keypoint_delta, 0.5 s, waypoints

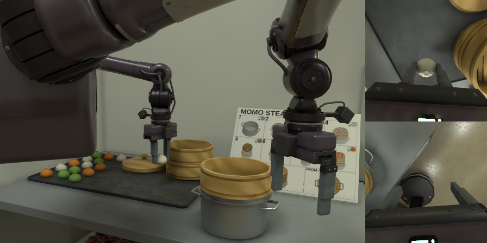R 211 217 574, 0 100 0, 38 0 -93, 110. L -71 294 1097, 0 100 0, 71 0 71, 41. Base. Camera 400, 0 15 99, 100 -1 0

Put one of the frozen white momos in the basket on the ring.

R500500499500500501500500501 L607418365494501491506501507
